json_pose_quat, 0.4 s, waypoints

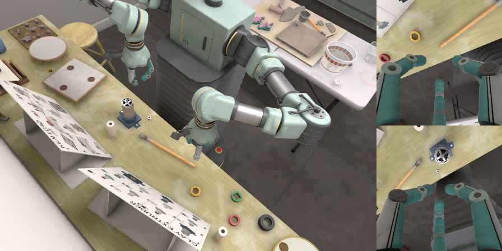R 382 -22 260, 0 0 -100, -88 -47 0, 27, tips 0 -21 147, 18 10 147, -19 11 147. L 401 300 194, 0 0 -100, 8 -100 0, 52, tips 0 34 147, 29 -17 147, -30 -17 147. Base. Camera 807 523 989, -46 -32 -83, -68 73 10
{"right": {"position": [0.382, -0.022, 0.260], "rotation": [0.000, 0.859, -0.513, -0.001], "gripper": 0.027, "thumb": [0.000, -0.021, 0.147], "index": [0.018, 0.010, 0.147], "middle": [-0.019, 0.011, 0.147]}, "left": {"position": [0.401, 0.300, 0.194], "rotation": [0.001, 0.999, 0.041, 0.000], "gripper": 0.052, "thumb": [0.000, 0.034, 0.147], "index": [0.029, -0.017, 0.147], "middle": [-0.030, -0.017, 0.147]}, "base": [0.000, 0.000, 0.000]}

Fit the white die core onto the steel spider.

{"right": {"position": [0.381, -0.022, 0.259], "rotation": [-0.001, 0.987, -0.158, 0.000], "index": [0.018, 0.011, 0.147], "middle": [-0.019, 0.010, 0.147]}, "left": {"position": [0.400, 0.300, 0.194], "thumb": [0.000, 0.033, 0.147], "index": [0.030, -0.017, 0.147]}}
